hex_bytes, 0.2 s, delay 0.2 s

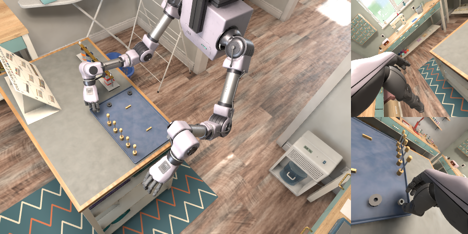R -342 1232 906, 0 100 0, 21 0 -98, 29, tips 15 25 124, 22 69 126, 5 69 125, -11 40 66, -27 38 60. L 20 1000 397, 0 100 0, 81 0 59, 96, tips 15 12 123, 26 -105 124, 5 -106 125, -16 -106 122, -40 -102 103. Base. Camera 1292, 7 82 57, 100 -9 0

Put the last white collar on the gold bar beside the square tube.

7F97FB809800800800B1C800800800800800800800800800800800800800800800800800800800800800000800800800800800800800800800800800800800800800800800800
